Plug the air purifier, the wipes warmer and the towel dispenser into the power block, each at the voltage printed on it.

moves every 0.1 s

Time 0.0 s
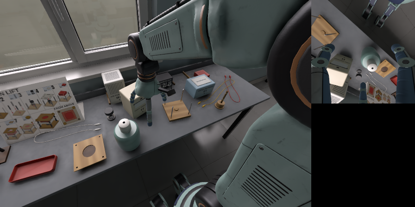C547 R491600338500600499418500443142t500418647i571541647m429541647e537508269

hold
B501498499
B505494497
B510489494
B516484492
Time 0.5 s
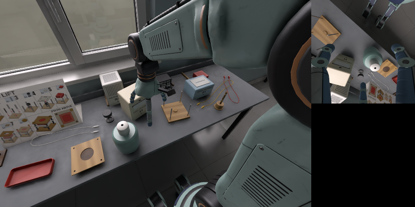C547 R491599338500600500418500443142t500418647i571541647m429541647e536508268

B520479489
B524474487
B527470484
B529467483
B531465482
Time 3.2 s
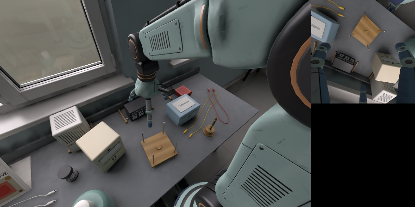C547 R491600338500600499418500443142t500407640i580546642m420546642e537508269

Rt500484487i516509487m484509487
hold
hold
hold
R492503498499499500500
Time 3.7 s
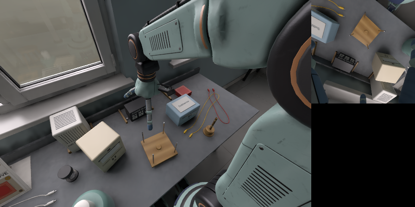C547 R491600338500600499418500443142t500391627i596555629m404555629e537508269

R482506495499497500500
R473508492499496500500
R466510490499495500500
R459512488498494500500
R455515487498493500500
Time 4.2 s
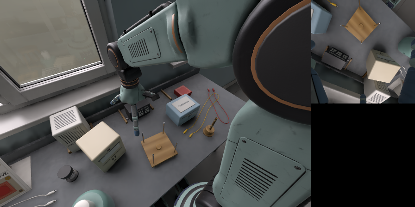C547 R475604333501600497423499436142t500391627i596555629m404555629e531509276

R453515486499493500500
R453515485500494500500
R452516484500494501500
R452517484501493502500
R454517485501493502500
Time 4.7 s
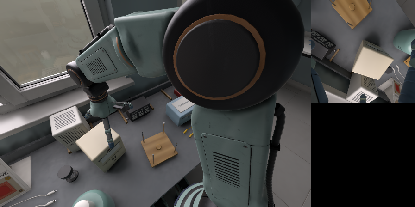C547 R449613324502600497432499427142t500391627i596555629m404555629e516515284

R456518485501494501500
R462521487502495501500
R471523490502496502500
R485523494
R497520498
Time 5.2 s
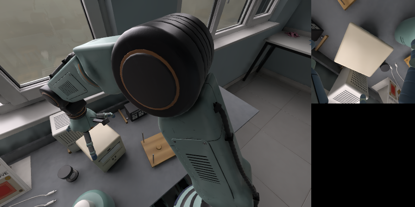C547 R432625318501600500438500422142t500391627i596555629m404555629e503522287

R501512500
hold
hold
R500500500
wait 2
R495502498
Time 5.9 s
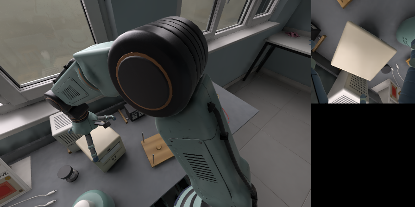C547 R432628318500600500438500422142t500391627i596555629m404555629e502522287

R490506496
R492512497
R497517499
R500520500
R501518500500499500500
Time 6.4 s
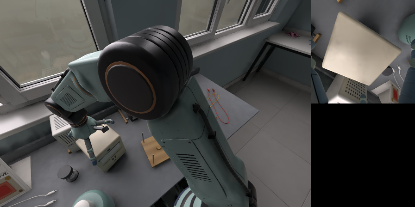C547 R429635317500600500438500422142t500391627i596555629m404555629e497526289

R500511500
hold
hold
hold
Rt500505504i495497503m505497503
hold
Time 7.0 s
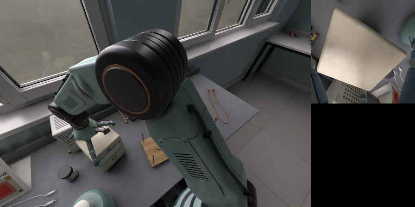C547 R429638317500600500438500421142t500392628i595554630m405554630e496526289

hold
Rt500506505i495497503m505497503
Ri495497503m505497503
Rt500505504i495498503m505497503
Rt500505504i495498504m505497504
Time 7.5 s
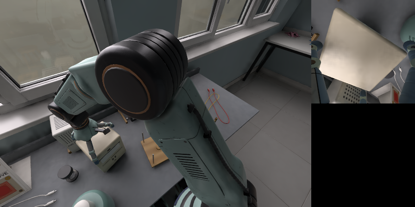C547 R429638317500600500438500421142t500400634i587550635m413550635e496526289

Rt500505504i496498504
Rt500499500i501500500m503499503
Rm503499503
Rm503498503
Ri500500499m504497503
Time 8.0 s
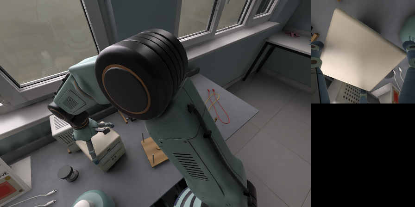C547 R429638317500600500438500421142t500400636i586550635m419547639e496526289

Rm505497504
hold
Rm504498503
Rm505497504
Rm506497503
Rt500504502i499500501m503499501
Rt500517508i483491509m521488507
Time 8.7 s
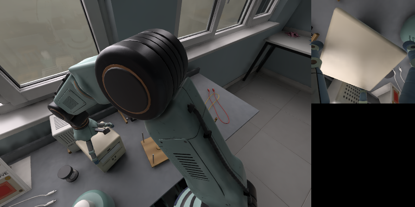C547 R429638317500600500438500421142t500401636i586549635m426543645e496526289

Rt500530512i465480514m540477507
Rt500539512i451472512m555468503
hold
hold
hold
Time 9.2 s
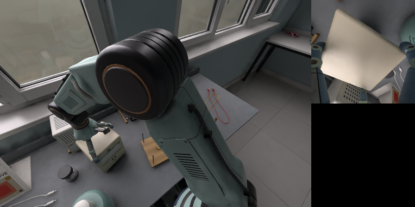C547 R429638317500600500438500421142t500406639i582547637m431540646e496526289

hold
hold
hold
R500498501
R499493501
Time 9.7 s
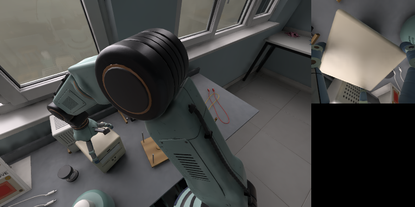C547 R429637317500600501438501421142t500407639i582547637m431541646e496526289

R499487502
R501481503500500500500
R506475508m552470502
R510467515501499500500
R514465522t500535508i453475510m552472501
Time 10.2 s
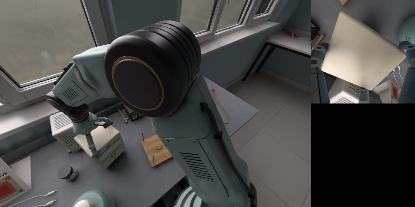C547 R431629320500600500439500421142t500410641i582545638m431538647e501523288

R517467528
R517470531500500499500
R515471532500501499500
R511473533500503499500
R508474536501505499500
